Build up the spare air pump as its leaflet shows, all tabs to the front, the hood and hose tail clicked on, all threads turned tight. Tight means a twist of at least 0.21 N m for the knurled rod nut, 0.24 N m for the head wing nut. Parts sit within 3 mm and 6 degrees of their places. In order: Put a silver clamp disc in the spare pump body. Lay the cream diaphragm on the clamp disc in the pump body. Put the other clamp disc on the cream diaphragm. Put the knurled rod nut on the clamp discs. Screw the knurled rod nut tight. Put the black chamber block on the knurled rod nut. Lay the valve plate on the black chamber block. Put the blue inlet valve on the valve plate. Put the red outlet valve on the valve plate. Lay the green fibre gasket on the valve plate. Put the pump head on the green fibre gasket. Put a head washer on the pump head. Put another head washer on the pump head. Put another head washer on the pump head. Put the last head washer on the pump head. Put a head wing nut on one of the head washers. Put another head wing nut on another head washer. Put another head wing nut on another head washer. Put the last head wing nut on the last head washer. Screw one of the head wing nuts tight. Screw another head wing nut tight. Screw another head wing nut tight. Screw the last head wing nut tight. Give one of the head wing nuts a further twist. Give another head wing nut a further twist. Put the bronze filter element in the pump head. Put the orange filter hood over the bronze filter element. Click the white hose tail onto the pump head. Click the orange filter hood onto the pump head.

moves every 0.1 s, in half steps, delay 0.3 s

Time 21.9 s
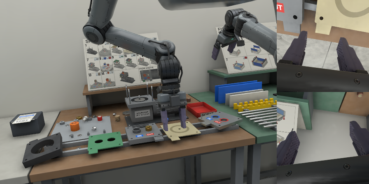C514 R607537546495579561410523463094e625529430 L529589445503599483599500517057e464494487

L499532496
L499518498
L501508502
hold
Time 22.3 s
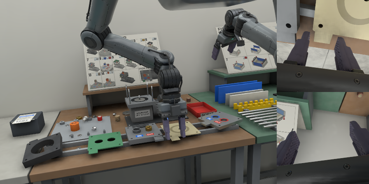C514 R607537545495579561410523463094e625530430 L529598444503599483599500517048e462499482

hold
L500500500
L500500500502500499460
L500500500500500500460
L500500500500500500460
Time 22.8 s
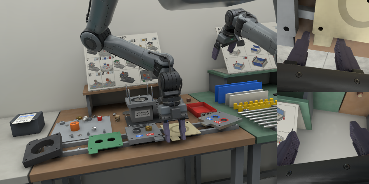C514 R607537545495579561410523463094e625529430 L529600444503599484599500517048e462501480

hold
L499500498500500500460
L499500498500500500468
L500500500
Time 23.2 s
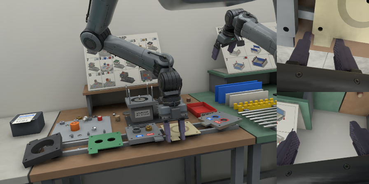C514 R607537546495579561410523463094e625529430 L529600444504599484599499517037e462501480

hold
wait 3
L500492500
L500480503
L495456507
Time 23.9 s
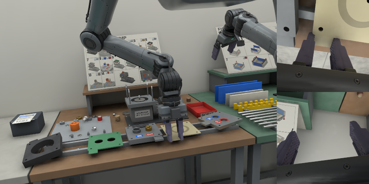C514 R607537545495579561410523463094e625529430 L529600444504599484599499517031e462501480

L493432511
L489412518
L481400524
L472398532e476430534
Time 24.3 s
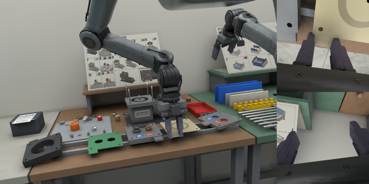C514 R608537545495579561410523463094e625529430 L529594444504599484599499517031e461498481

L467400539e476408539
L462406548500500500500e466388534
L454416557e450390509
L447426564
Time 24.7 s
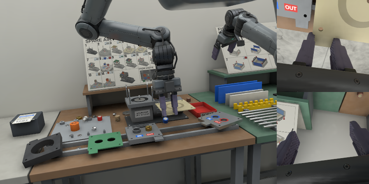C514 R607537545495579561410523463094e625530430 L525573449504599484599499517031e456486488

L441438569
L434456577
L433472581
L432494584
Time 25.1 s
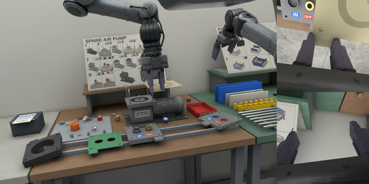C514 R607537546495579561410523463094e625530430 L517556460504599484599499517031e445463490

L434512583
L445528565
L461536547e492502491
L478532527
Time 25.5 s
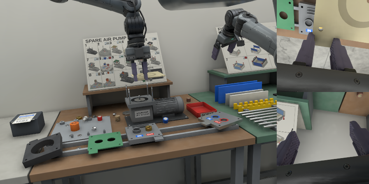C514 R607537545495579561410523463094e625530430 L500548479504599484599499517031e431452478

L492520512
hold
L500502500
hold
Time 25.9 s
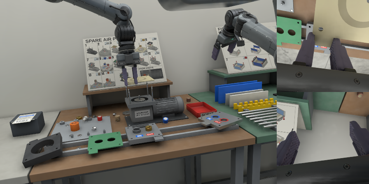C514 R607537545495579561410523463094e625530431 L491554490504599484599499517031e429453475

hold
L500506500
L500514500
L500518500
L500520500501502502500
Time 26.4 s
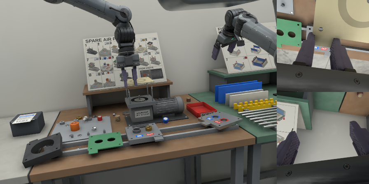C514 R607537546495579561410523463094e625530431 L491556491504599484599499517031e429454475

L500524500
L500526500
L500532500
L501538502
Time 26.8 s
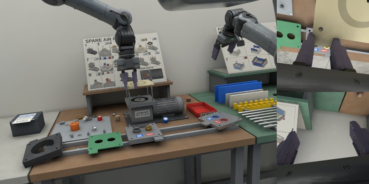C514 R607537545495579561410523463094e625530431 L491560491503599484599499516031e430456476

L503542500
L500544500
L500542500
L500536500
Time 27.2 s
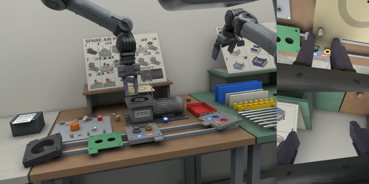C514 R607537545495579561410523463094e625530431 L491567491503599484599500516031e431460477

L500524500
L498514501
L498506501
hold
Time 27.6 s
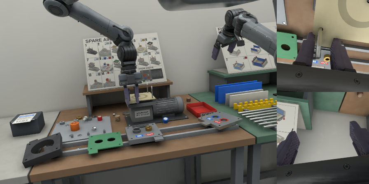C514 R607537545496579561410523463094e625530431 L491576491503599484599500516031e433466478

L500500500
hold
L500500500500500500510
hold
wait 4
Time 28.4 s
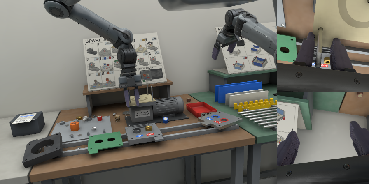C514 R607537546495579561410523463094e625530431 L491578491503599484599499516031e433467478

hold
hold
L500492500500500500527
L500480500
L500460503505504496500
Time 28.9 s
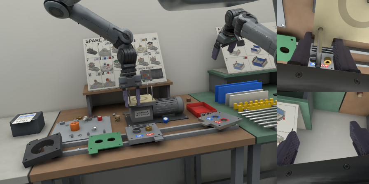C514 R607537545495579561410523463094e625530431 L491578491503599485599499516041e433467478

L497442508509512489500e469456473
L486430517518524482500e449446444
L478426532529534475500
L462438548536540472500
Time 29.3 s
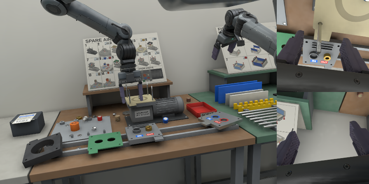C514 R608537546495579561410523463094e625530431 L491571491505599487599497513068e431464476

L451454563543544471500
L443480572548546473500
L437504577550544476500
L437528575551540480500
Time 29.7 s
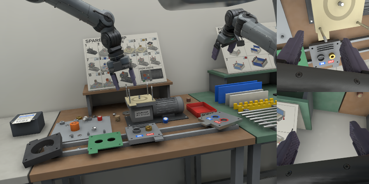C514 R607537545495579561410523463094e624530430 L484557500523597506596478484068e419454458

L442550568552538484500
L453572556553534489500
L465584543550528491500
L483588530542522493500e522560541
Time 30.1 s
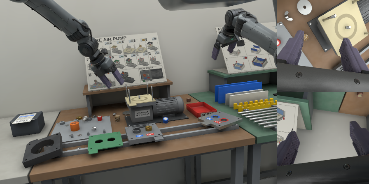C514 R607537545495579561410523463094e625530430 L471559516545584530581477446068e413455441

L502586527533516495500
L522576529521510497500
L535564528510504499500
L540552529
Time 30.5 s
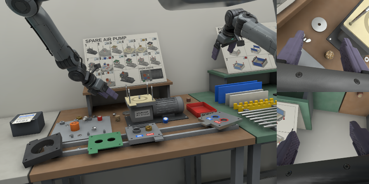C514 R607537545495579561410523463094e625530430 L464576525557568546566495425068e416466445

L537544528
L529532522
L520520514
L508510506
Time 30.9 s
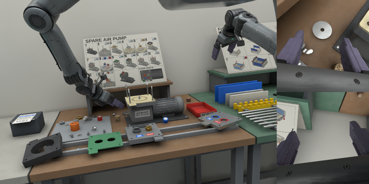C514 R607537546496579561410523463094e625529430 L470588531559564549564500423068e424479455

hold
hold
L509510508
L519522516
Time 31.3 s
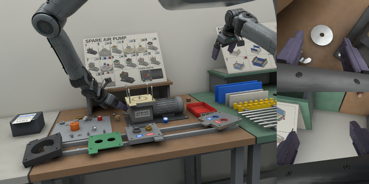C514 R607537545496579561410523463094e625529430 L475593535559564549564500423068e428483459

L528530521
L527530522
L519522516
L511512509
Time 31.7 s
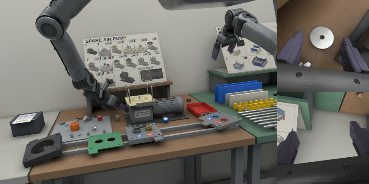C514 R607537546495579561410523463094e625529430 L477595536559564549564500423068e430486460

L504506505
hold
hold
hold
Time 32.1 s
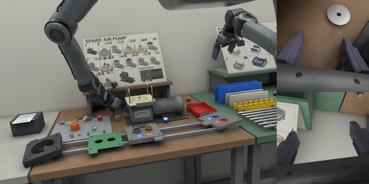C514 R607537546496579561410523463094e625529430 L481600540559564549564500423068e435490464

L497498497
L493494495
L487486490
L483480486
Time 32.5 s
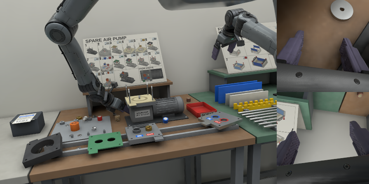C514 R607537546495579561410523463094e625529430 L481601540559564549564500423068e435491464

L479478481
L476478481
L481480484
L489486491
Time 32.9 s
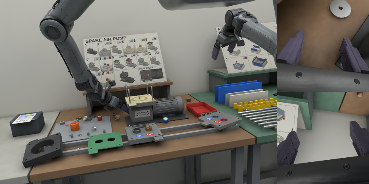C514 R607537545495579561410523463094e625529430 L478597537559564549564500423068e432488462

hold
L499498498
hold
hold
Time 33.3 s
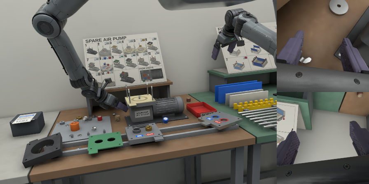C514 R607537545495579561410523463094e625529430 L475594534559564549564500423068e428484459

L505502509506500498460
L510504518512502495460
L515506524519502494460
L519506531525502492500
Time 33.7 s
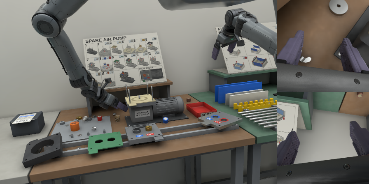C514 R607537545495579561410523463094e625529430 L475593534559564549564500423068e428484458

L524506532528504492460
L529506528528508492500
L536504524526518494500
L545504519525526495500
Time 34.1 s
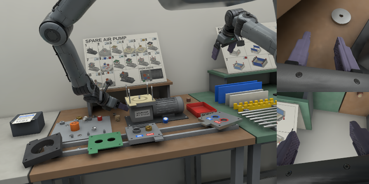C514 R607537545495579561410523463094e625529430 L478595541563552557563509422038e432491459

L550502518522526495500
L549504514518524493500
L544502512516522497500
L542500512516518500500
